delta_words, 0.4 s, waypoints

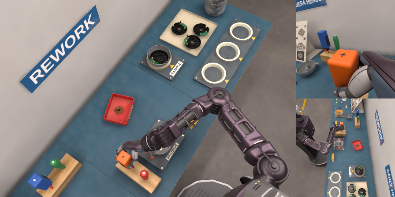R -134 991 193, -38 67 -64, -86 0 51, 36, tips 13 15 105, 18 64 106, 3 64 105, -11 63 102, -23 62 92. Base. Camera 1177, -4 91 42, 100 4 0

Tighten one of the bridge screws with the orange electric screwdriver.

R right 11 up 59 away 7 tipaway 0 close 15t502526492i500486498m500491498r500496500l501498500 B500500500
